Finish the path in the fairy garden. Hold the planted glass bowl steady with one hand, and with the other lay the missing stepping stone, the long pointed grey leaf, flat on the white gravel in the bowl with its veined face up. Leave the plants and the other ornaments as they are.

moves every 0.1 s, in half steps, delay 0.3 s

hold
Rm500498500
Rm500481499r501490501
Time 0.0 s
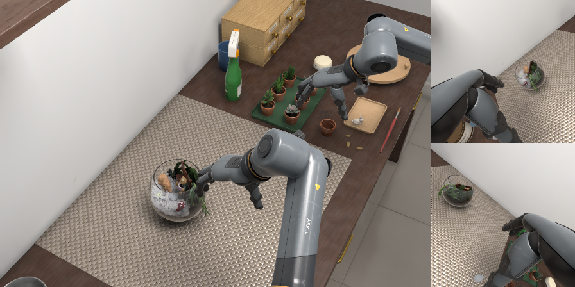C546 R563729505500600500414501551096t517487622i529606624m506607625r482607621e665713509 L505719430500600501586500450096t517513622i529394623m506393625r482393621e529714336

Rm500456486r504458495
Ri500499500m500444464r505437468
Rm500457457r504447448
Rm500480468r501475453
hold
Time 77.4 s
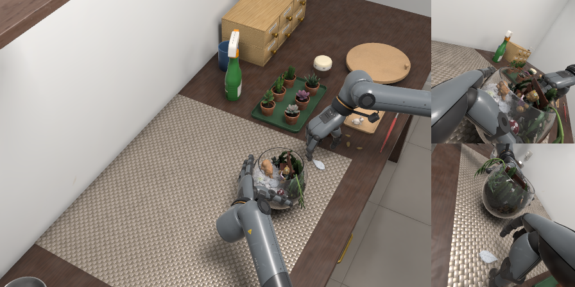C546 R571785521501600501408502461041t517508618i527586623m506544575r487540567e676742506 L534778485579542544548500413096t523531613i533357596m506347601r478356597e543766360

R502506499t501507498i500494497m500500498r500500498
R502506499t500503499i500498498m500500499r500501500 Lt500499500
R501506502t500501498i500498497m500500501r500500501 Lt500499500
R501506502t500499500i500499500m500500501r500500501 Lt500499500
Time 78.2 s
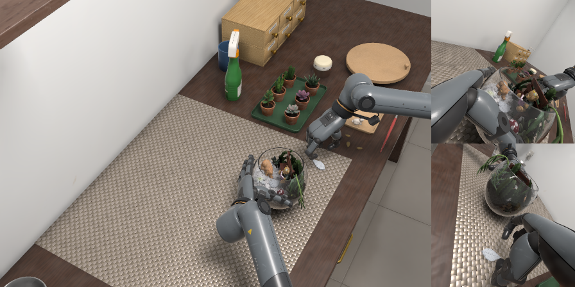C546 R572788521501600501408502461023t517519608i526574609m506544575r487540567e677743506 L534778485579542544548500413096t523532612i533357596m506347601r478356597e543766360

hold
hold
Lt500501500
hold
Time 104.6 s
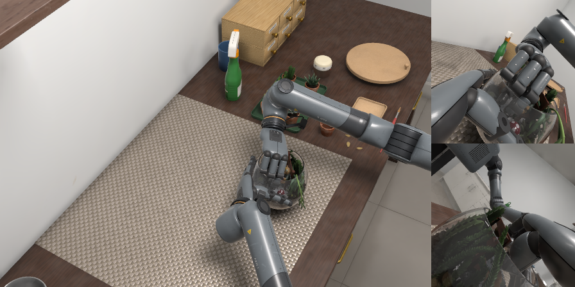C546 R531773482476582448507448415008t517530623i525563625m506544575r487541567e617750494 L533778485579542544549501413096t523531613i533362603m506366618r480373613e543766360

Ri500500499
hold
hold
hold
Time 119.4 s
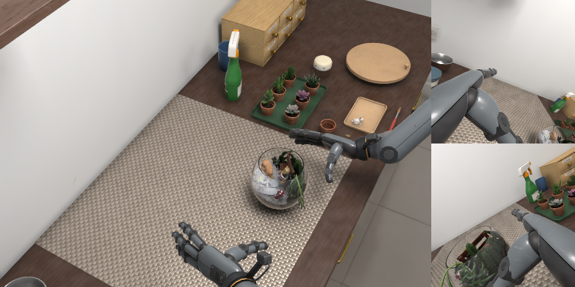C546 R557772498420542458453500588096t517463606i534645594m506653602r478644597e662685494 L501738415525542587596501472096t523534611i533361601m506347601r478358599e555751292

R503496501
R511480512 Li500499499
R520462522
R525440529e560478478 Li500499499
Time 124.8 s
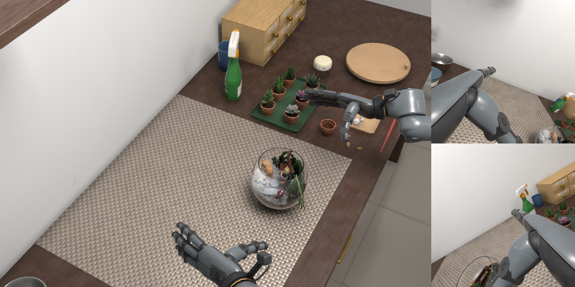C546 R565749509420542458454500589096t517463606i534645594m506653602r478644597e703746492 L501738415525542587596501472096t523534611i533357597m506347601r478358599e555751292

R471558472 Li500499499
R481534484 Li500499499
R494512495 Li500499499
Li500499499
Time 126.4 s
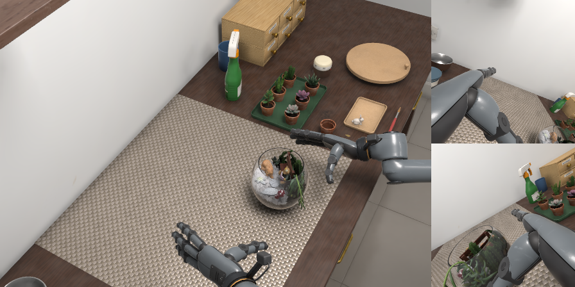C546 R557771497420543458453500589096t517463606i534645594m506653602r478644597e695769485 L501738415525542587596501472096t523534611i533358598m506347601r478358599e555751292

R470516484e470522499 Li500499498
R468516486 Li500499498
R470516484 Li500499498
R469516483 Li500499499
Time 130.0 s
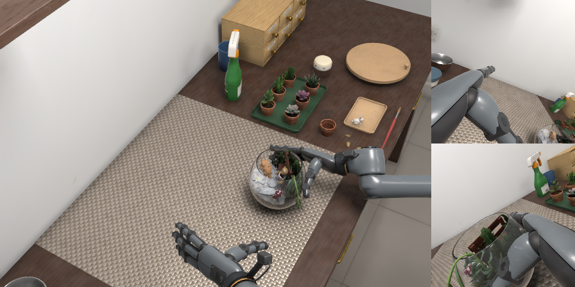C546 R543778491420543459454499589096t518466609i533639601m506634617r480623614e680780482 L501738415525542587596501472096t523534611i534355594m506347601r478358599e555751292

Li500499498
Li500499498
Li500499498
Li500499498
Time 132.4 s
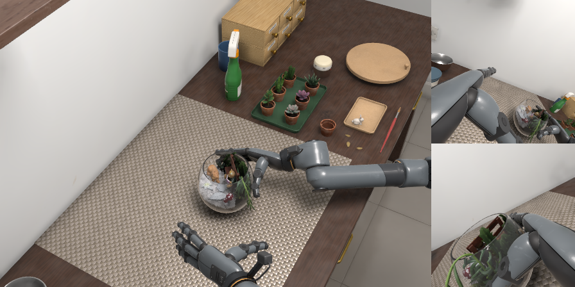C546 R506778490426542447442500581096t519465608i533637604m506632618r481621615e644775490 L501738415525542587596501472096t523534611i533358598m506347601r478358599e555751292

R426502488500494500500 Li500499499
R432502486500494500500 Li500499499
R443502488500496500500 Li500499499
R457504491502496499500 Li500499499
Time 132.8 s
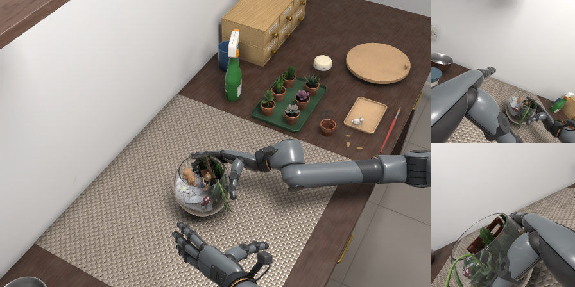C546 R490778487430542443437500578096t518465608i533637604m506632618r481621615e629769489 L501738415525542587596501472096t523534611i533357597m506347601r478358599e555751292

R469502494 Li500499499
R481502496 Li500499499
R488502496 Li500499499
Li500499499
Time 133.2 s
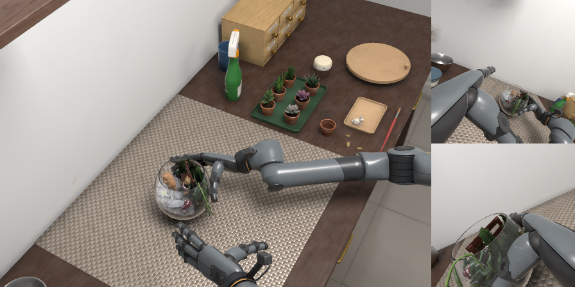C546 R478778485432543440433499574096t518465608i533636604m506632618r481621615e615761486 L501738415525542587596501472096t523534611i533356595m506347601r478358599e555751292

Li500499499
Li500499498
hold
hold
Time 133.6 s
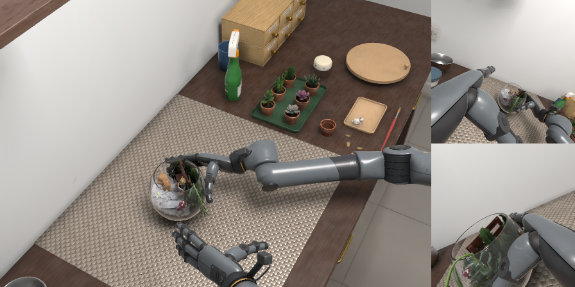C546 R476778485432543440433499574096t518465608i533636604m506632618r481621615e614761485 L501738415525542587596501472096t523534611i534355594m506347601r478358599e555751292

Li500499498
Li500499498
Li500499498
Rt499499499i500502497m500506496r499506497 Li500499498
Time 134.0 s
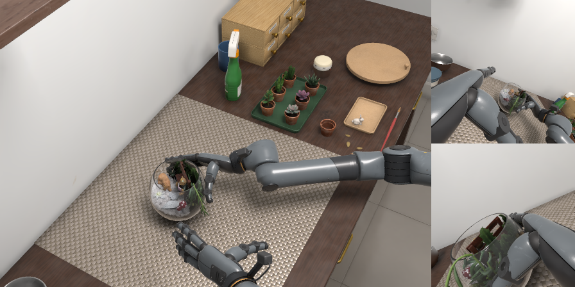C546 R476778485432543440433499575096t518465608i533636604m506632618r481621615e614761485 L501738415525542587596501472096t523534611i533357596m506347601r478358599e555751292

Ri500502498 Li500499498
Rt499500500m500506496r499506497 Li500499498
Ri500502498m500506496r499505496 Li500499498
Rt500501502i500502498m500506496r499505496 Li500499498
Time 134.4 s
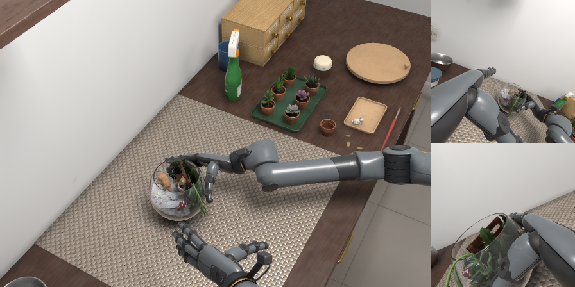C546 R476778485432543440433499575096t518465608i533637604m506633618r481622615e614761485 L501738415525542587596501472096t523534611i533358598m506347601r478358599e555751292

Rt500501502i500502498m500505496r499505496 Li500499498
Rt500501502i500502498m500505496r499505496 Li500499498
Rt500501501i500502498m500505495r499505496 Li500499499
Ri500502498m500505496r499505496
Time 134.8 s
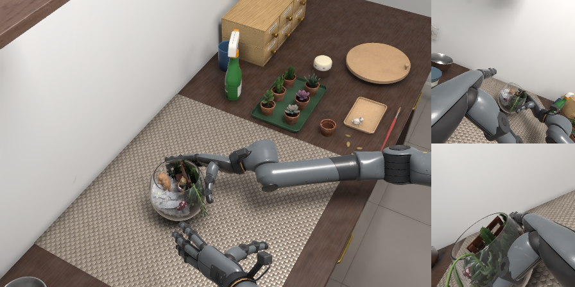C546 R476779484433543440433499574096t517464608i533639601m506641612r480630610e614761485 L501738415525542587596501472096t523534611i533360600m506347601r478358599e555751292

Rm500504496r499505496
Rt499500499r499505495
Rt499500499m500503497r499505495 Li500499499
Rt499500499m500501499r500504495
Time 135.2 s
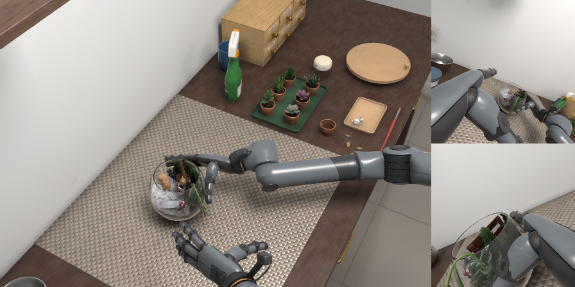C546 R476779484433543440433499574096t518466610i533641599m506647607r479636605e614761485 L501738415525542587596501472096t523534611i533361601m506347601r478358599e555751292

Rm500501499r500503497 Li500499499
Rt500501501m500501499 Li500499499
Rm500501499 Li500499499
R506498505 Li500499499
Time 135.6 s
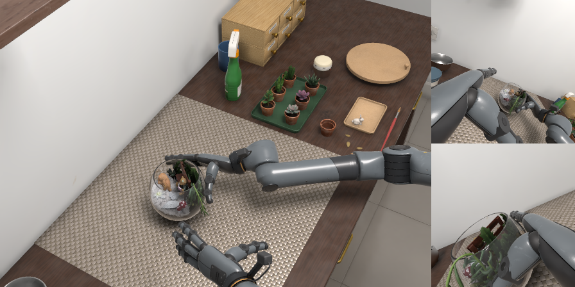C546 R476779484433543440433499574096t517464608i533642598m506651604r478643598e614761485 L501738415525542587596501472096t523534611i533359600m506347601r478358599e555751292

R517492510t500502502 Li500499499
R522488514 Li500499499
R525486515t499500500i500502498m500501499 Li500499499
R537476525 Li500499499
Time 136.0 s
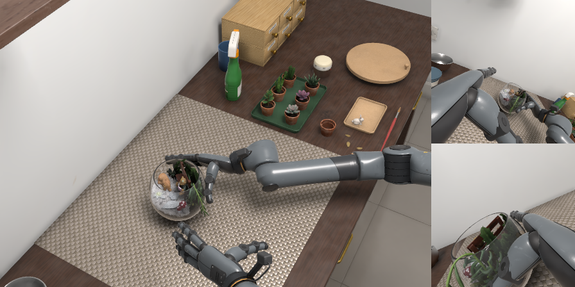C546 R476778485433543440433499574096t517465609i533642598m506652603r478644597e616761486 L501738415525542587596501472096t523534611i533358598m506347601r478358599e555751292

R552466537t500499500e552482547 Li500499499
R563458542i500502498 Li500499499
R567454536t500501501 Li500499499
R568452531t500502502i500502498 Li500499499
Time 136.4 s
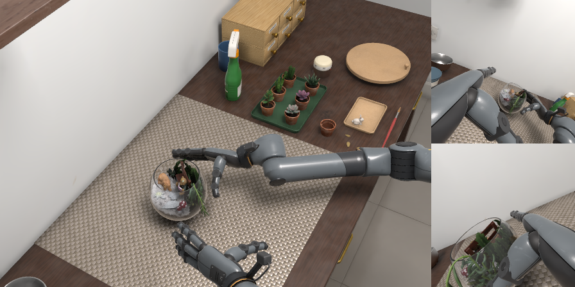C546 R483774489432543440434499575096t517466609i533642597m506652602r478644597e624760493 L501738415525542587596501472096t523534611i533357597m506347601r478358599e555751292

R568448528i500502498 Li500499499
R568446524m500500499 Li500499499
R568446521t500501501i500502498 Li500499499
R569444518i500500499 Li500499499
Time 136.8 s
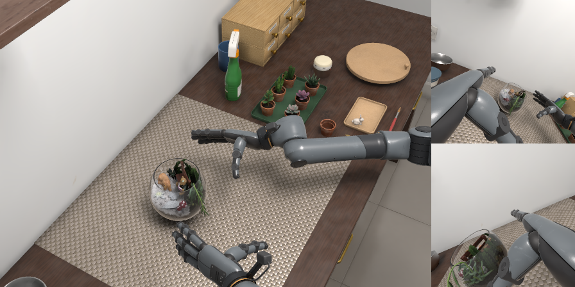C546 R497764497432543441434499575096t517468612i534644595m506653602r478644597e638756501 L501738415525542587596501472096t523534611i533356596m506347601r478358599e555751292

R568446514m500500501 Li500499499
R558452511i500502497e557452519 Li500499499
R545460508i500502498m500500501 Li500499499
R527476503m500500499 Li500499498
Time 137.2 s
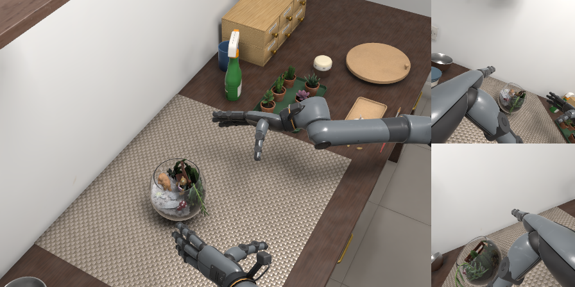C546 R510754501432543440434499575096t517470614i534645594m506652601r478644597e648750506 L501738415525542587596501472096t523534611i534356595m506347601r478358599e555751292

Ri500502498m500502498
Ri500500499m500501498
Rm500499500 Li500499498
R501500502i500502498m500502498 Li500499498
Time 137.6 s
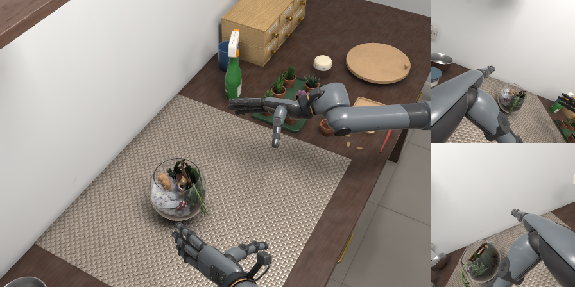C546 R520746503432543440434499575096t518471614i534645594m506653602r478644597e658743509 L501738415525542587596501472096t523534611i534355594m506347601r478358599e555751292

Ri500502498m500502498 Li500499498
Li500499498
Rm500502498 Li500499498
Ri500501498m500502497 Li500499498
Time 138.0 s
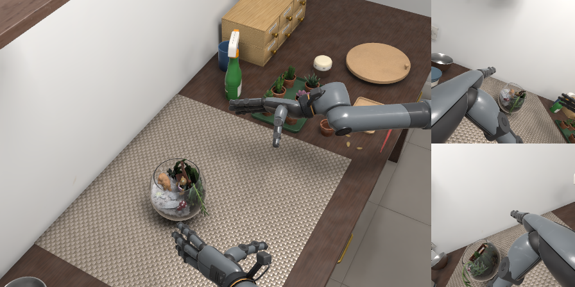C546 R520746503432543440433499575096t518471614i533644596m506651604r478644597e658742509 L501738415525542587596501472096t523534611i533357597m506347601r478358599e555751292

Li500499498
Ri500502498 Li500499498
Li500499498
Li500499498
Ri500500501m500502497 Li500499498
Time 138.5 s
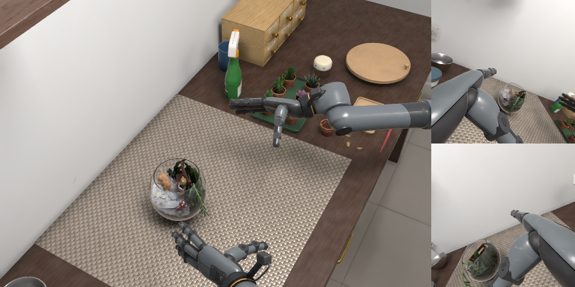C546 R520746503432543440433499575096t518471614i533644595m506654601r478644597e658742509 L501738415525542587596501472096t523534611i533360600m506347601r478358599e555751292

Li500499499
hold
Ri500501498m500502497
Ri500502498
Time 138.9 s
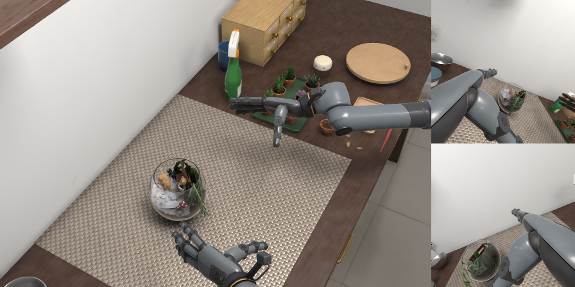C546 R520746503432543440433499575096t518471614i534645594m506653602r478644597e658742509 L501738415525542587596501472096t523534611i533362602m506347601r478358599e555751292

Rm500502498 Li500499499
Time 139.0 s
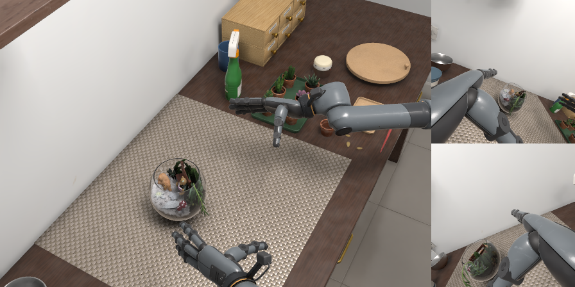C546 R520746503432543440433499575096t518471614i534644595m506653602r478644597e658742509 L501738415525542587596501472096t523534611i533361601m506347601r478358599e555751292

hold
Ri500499500 Li500499499
Ri500499501m500502497 Li500499499
Ri500498503 Li500499499
Ri500498503m500501499 Li500499499
Rm500498502 Li500499499
Ri500501499m500498502 Li500499499
Ri500501499m500499501 Li500499499
Rm500499501 Li500499499
Ri500501498 Li500499499
Li500499499
Li500499499
Ri500502498 Li500499499
Li500499499
Li500499499
done
